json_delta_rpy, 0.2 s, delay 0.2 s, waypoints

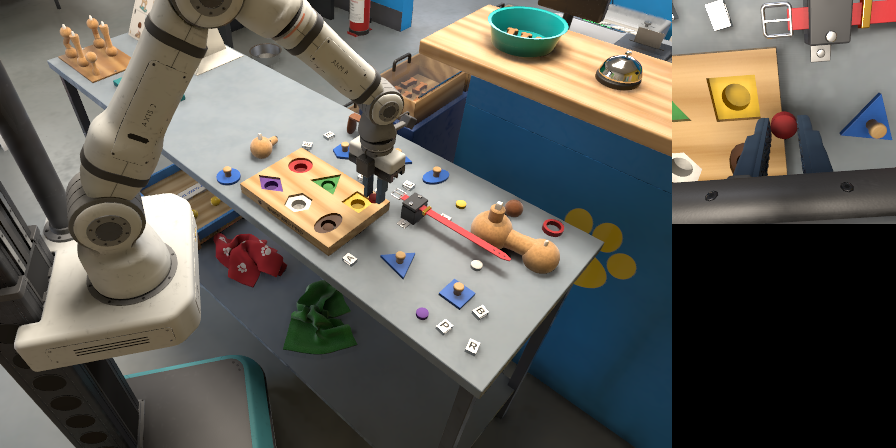R 558 84 95, 1 -1 -100, 55 -83 1, 23. Base. Camera 297 -693 814, 16 69 -70, 98 -22 0

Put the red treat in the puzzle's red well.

{"arm": {"position": {"x": -87.3, "y": 112.2, "z": -10.0}, "rotation": {"roll": 0.2, "pitch": 0.4, "yaw": 0.6}, "grip": 0.18}, "base": {"forward": -0.3, "left": 0.0, "turn_left": 0.0}}
